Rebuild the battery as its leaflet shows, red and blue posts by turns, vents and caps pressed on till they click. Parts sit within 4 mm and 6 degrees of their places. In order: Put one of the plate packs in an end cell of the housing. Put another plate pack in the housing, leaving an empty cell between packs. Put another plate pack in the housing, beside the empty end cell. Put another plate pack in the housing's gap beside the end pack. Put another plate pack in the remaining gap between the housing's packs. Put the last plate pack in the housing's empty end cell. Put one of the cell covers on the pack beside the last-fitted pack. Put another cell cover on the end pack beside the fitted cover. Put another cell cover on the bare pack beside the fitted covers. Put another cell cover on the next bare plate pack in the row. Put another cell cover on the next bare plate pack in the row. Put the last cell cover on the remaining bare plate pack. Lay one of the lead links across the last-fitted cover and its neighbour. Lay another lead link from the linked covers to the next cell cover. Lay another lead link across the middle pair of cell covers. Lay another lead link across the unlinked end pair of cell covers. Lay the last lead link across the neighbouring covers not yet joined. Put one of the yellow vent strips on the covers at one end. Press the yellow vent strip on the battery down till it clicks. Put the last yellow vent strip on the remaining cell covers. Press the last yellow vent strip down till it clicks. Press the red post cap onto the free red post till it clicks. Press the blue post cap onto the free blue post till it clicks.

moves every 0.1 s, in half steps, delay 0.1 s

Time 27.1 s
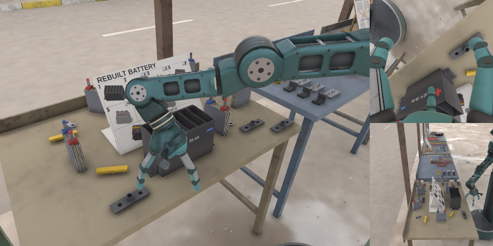C535 R489630378500600500415500553148t500416653i573542653m427542653e538553385

hold
R494494500500500503500t500506500i495497500m505497500
R487484501500500506500t500512500i490494500m510494500
R487482501i490494500m510494500
R493490501t500509500i491495500m509495500
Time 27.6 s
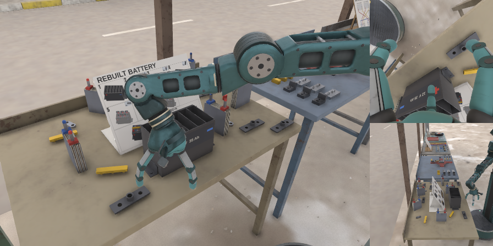C535 R488628378498600500415498553135t500424653i566538653m434538653e537550385

Rt500506500i491495500m509495500
Rt500505500i491495500m509495500
Rt500505500i491495500m509495500
R500498500t500507500i491495500m509495500
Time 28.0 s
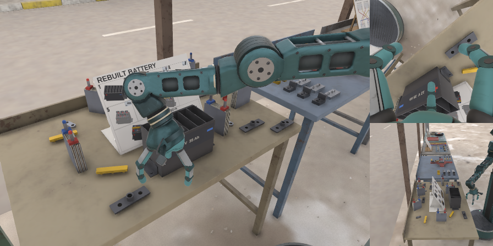C535 R487627378497600500415498553113t500433653i555532653m445532653e538552385

R500490500t500508500i490495500m510495500
R500476500t500508500i490494500m510494500e497458500
R500472500501500501500t500508500i490494500m510494500e497450500
R500462500t500508500i490494500m510494500e500452500
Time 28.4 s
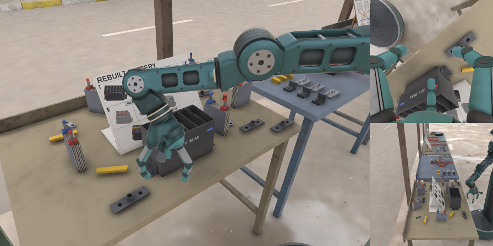C535 R487624378497600500415498553090t500442653i544525653m456525653e537548385

R501456499t500508500i490494500m510494500e500454500
R500454500t500508500i489494500m511494500e500456500
R500456500t500511500i489494500m511494500e500456500
R500456500t500512500i489493500m511493500e500456500
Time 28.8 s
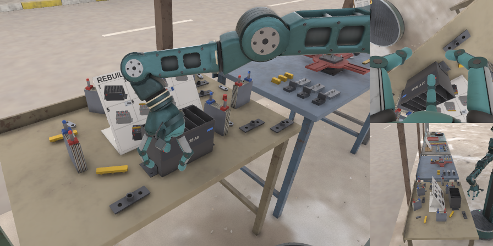C535 R487614378497600500415497553065t500451653i532519653m468519653e537538385

R500456500t500512500i489493500m511493500e500456500
R500456500t500513499i495497499m505497499e500458500
R501456501t500513499i494497499m506497499e500456500
R501460501t500513500e501462501
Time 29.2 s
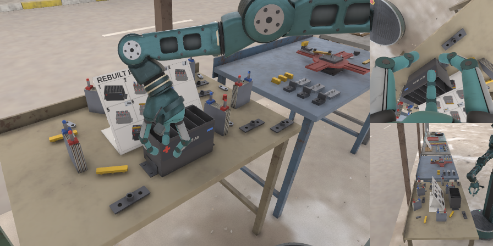C535 R487605378497600500415497553039t500467653i522513653m478513653e537529385

R500470500t500502500i495497499m505497499e503480500
R500486500t500499500i500500501m500500501
Rt500504500i500500501m500500501
R500500500t500515495i487492493m513492493
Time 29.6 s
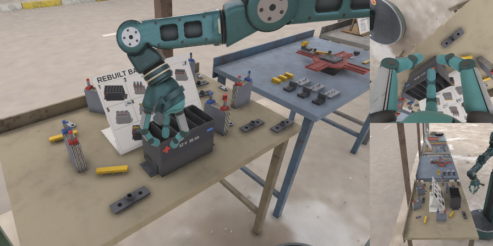C535 R487600378497600500415497553030t500473652i519511652m481511652e537523385

Rt500501500i499500500m501500500
Rt500500501
hold
R500498503500502500500
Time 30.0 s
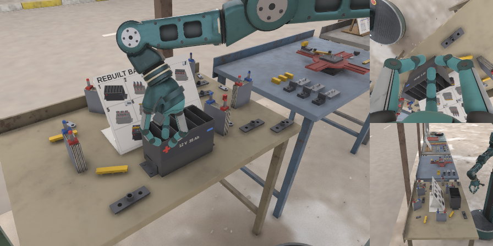C535 R487600378497600500415497553023t500478652i516509652m484509652e537523385

R497502511501506501500
R490506525503512503500
R487510542504520504500
R486514559504526504500e511532533
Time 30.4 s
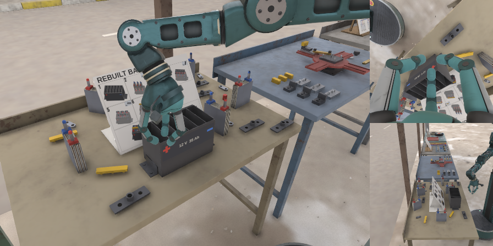C535 R486600382496600502419495558025t500478653i518510653m482510653e537524386

R484516574504534507500e515540540
R486520589505542509500e519548548
R489520601508548509500
R497522610508552509500
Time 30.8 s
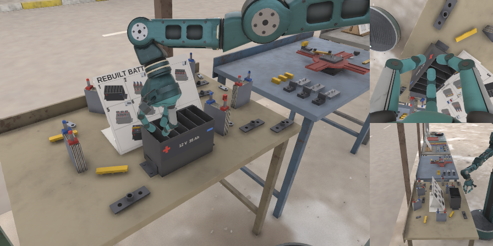C535 R483604399492599508438489578025t500478653i518510653m482510653e540532395

R507518621508558512500
R519520626505564512500
R532518628504566510500
R545516627502568511500
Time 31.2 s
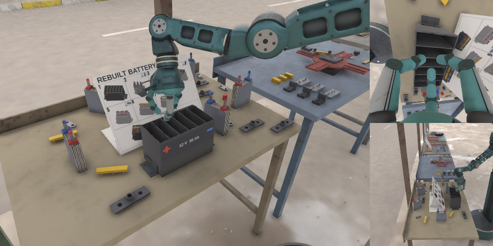C535 R485608425490598516479482596025t500478653i518510653m482510653e548545408

R556514622501570513500
R570510612499570511500
R577506603497570511500
R585504590495568513500
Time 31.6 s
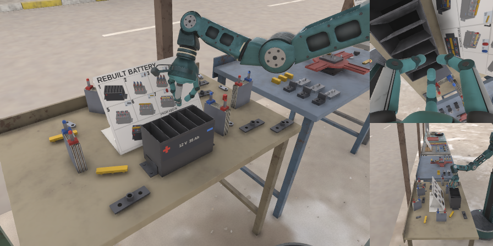C535 R498611450492598521531483593025t500478653i518510653m482510653e561559419

R588502577494564514500
R588498564492560512500
R585494552492556512500
R580494541491552514500
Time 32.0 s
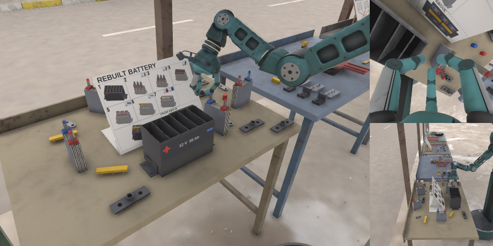C535 R517611466492598518572493569025t500478653i518510653m482510653e578572424

R574494528491546514500
R566492519492540512500
R556490514495532510500
R546492509494526508500
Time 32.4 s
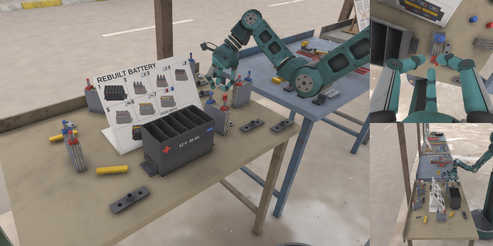C535 R532609472487598516591505542025t500478653i518510653m482510653e591580423

R532494506495520507500
R522496504497514503500
R511498501499508501500
hold
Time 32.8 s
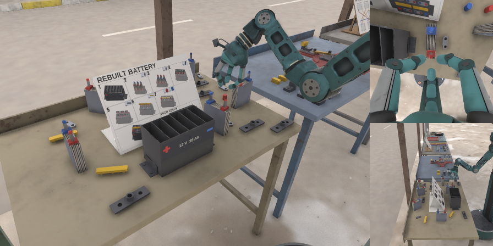C535 R539608473485598514595510529025t500478653i518510653m482510653e596583421

R500500500
hold
hold
R500520500
R499540499
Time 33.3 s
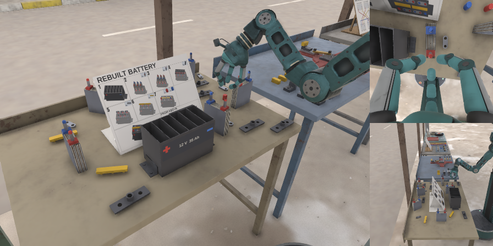C535 R539608473485598515595510529025t500478653i518510653m482510653e597583421

R499554496500502500500
R499558496
R500556497
R500546500
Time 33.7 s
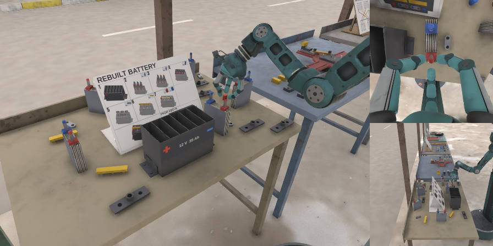C535 R539620473485598514596510528025t500478653i518510653m482510653e599586418

R500536500
R500524500
hold
R500502500
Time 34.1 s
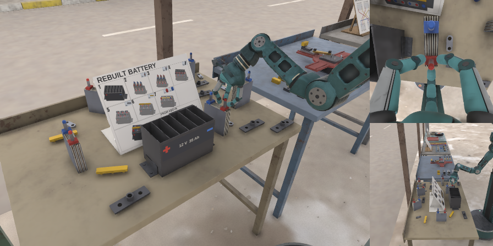C535 R539627473485598514596510528025t500478653i518510653m482510653e600587416

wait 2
Rt500506500i496497500m504497500
hold
Rt500506500i495497500m505497500
Rt500506500i495497500m505497500
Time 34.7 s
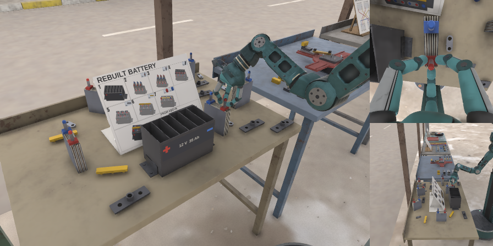C535 R539627473485598515596510528017t500483653i515509653m485509653e600587416

Rt500506500i495497500m501500500
Rt500506500i495497500
Rt500502499i495497499
Rt500502499i498499499m503498499
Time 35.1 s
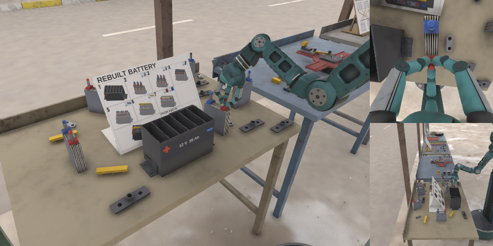C535 R539627473485598515596510528010t500489654i510506653m486508653e600587416

Rt500515491i483490488m520489488
Rt500527483i470483474m533481474
Rt500531478i465480467m538478467
Ri465480467m537479467
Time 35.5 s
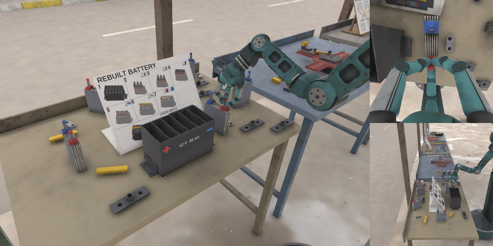C535 R539627473485598514596510528005t500491652i508505651m488507652e600587416

R501498499501500501500t500530478i465480466m537478466
R501496499505500506500t500531477i465480466m538478465
R503496497509500510500i464480465m539478464
R502496496512502513500t500532476i464479464m539477463
R502482496515500513500i463479462
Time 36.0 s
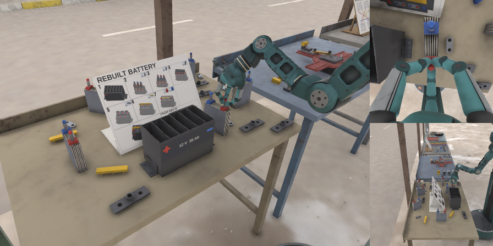C535 R539627473482597518595513528005t500491652i508504651m488507652e601588414

R503458497514500512500t500533475m540477462
R500426500509500510500
R499398501i462478460
R501378499
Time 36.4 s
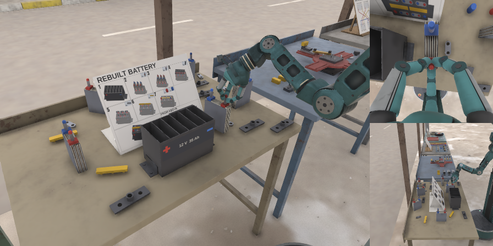C535 R539620472475594524594517529005t500491652i508505652m488507652e604590410

R503378497
R501382499
R500388500
R492398491
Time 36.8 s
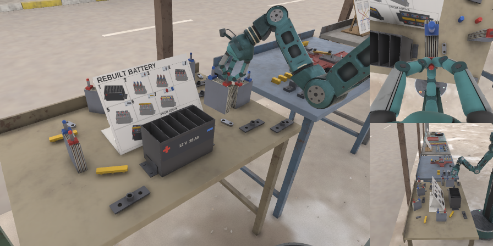C535 R539597472475594525594518529005t500491652i508505652m488507652e599585418

R477418475503502503500
R457446455503504503500
R438472438501504501500
R427486426501506501500
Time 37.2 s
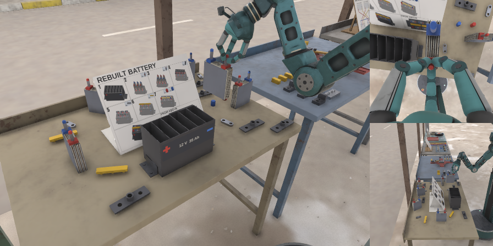C535 R534581468475593525594518528005t500491652i508505652m488507652e591580423

R424490423503506503500
R426490424503506503500
R427490426503504503500
R429490427503504503500
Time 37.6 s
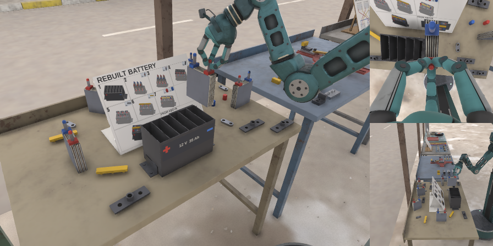C535 R517581452477594526596517523005t500491652i508505652m488507652e582580415

R429490427503506503500
R427490426503506503500
R426490424503506503500
R431492427
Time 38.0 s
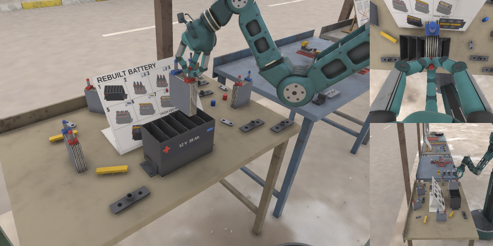C535 R501580437478594527597517520005t500491652i508505652m488507652e572577406

R435494432504504504500
R445498442504504504500
R457498453503504503500
R468498464
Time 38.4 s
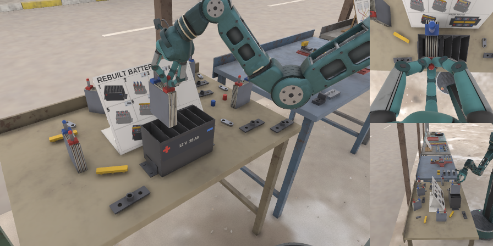C535 R486581423479594528597517516005t500491652i508505652m488507652e565573397

R477498475503502503500
R489500485
R499502493
R503504497
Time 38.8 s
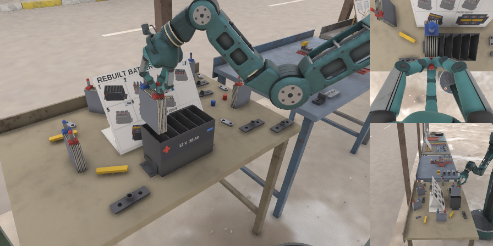C535 R480583417479594529597517515005t500491652i508505652m488507652e562571393

R504502499
R504498499504500504500t499533474m539476463
R504496499
R504494499
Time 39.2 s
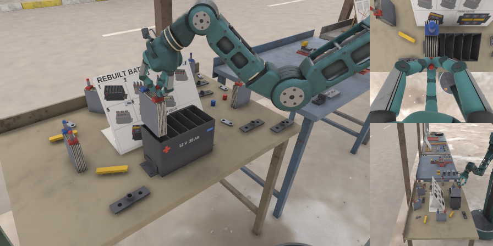C535 R480585417479593529597518515005t500491652i508505652m488507652e563572393

hold
hold
hold
hold
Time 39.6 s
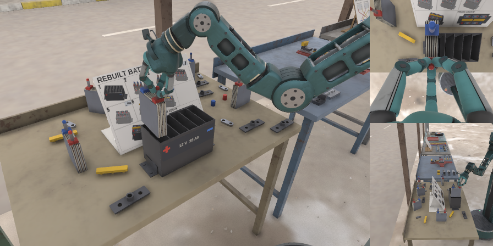C535 R480586417478593529597518515005t500491652i508505652m488507652e563573393

hold
R506488497
hold
R506488497
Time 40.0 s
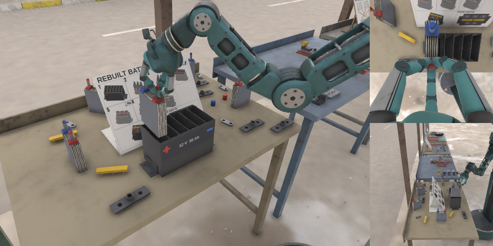C535 R480586417478593529597518515005t500491652i508505652m488507652e563573393

hold
hold
R507494496
R509494495503498503500
R510494493503496503500t499533474i461479459m539476463
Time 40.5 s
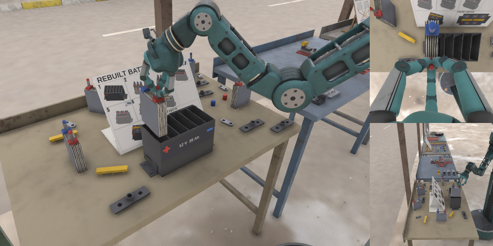C535 R480585417478593529597518515005t500491652i508505652m488507652e564573393

R509496495
R507500496
R504506496
R503510497t499533474i461479459m539476463
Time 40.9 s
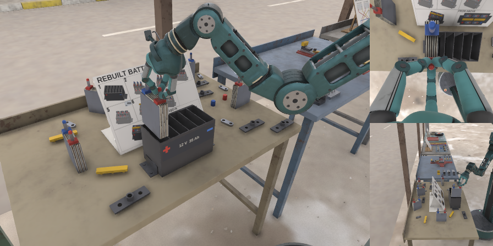C535 R482587416477593529597518516005t500491652i508505652m488507652e565574393

R503514497t499533474i461479459m539476463
R504514499t499533474i461479459m539476463
R504510499t499533474i461479459m539476463
Rt499533474i461479459m539476463
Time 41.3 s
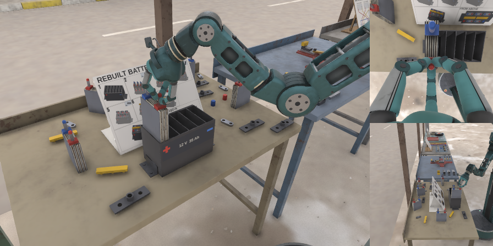C535 R481591416478593529597518517005t500491652i508505652m488507652e567576392

Rt499533474i461479459m539476463
Rt499533474i461479459m539476464
Rt499533474i461479459m539476464
R504494499t499533474i461479459m539476464
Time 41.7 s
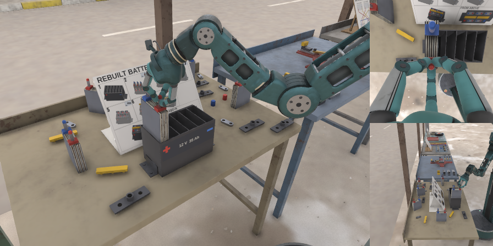C535 R481593416477593529597518517005t500491652i508505652m488507652e567577392

R504508499t499533474i461479459m539476464
R503524500t499533474i461479459m539476464
R503542500t499533474i461479459m539476464
R500552500t499533474i461479459m539476464
